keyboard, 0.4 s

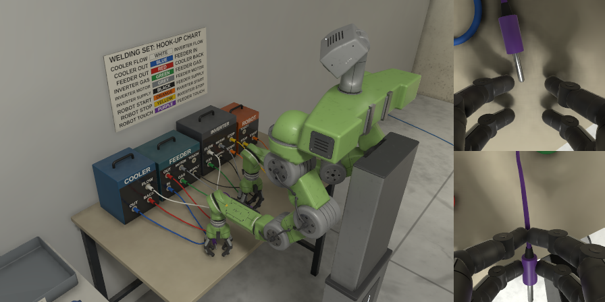R 105 1101 1319, 0 100 0, 94 0 34, 0, tips 18 -7 144, 18 5 142, -18 12 145, -18 -13 146. L -27 1208 1164, 0 100 0, 100 0 2, 28, tips 18 22 147, 18 -22 146, -18 -22 146, -18 21 146. Base. Camera 1227, 0 53 85, 100 -1 0

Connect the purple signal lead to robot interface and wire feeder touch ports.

L> a2 r36 w46 z16 thumb 0 8 0 index 0 -8 0 middle 0 -8 0 ring 0 9 0
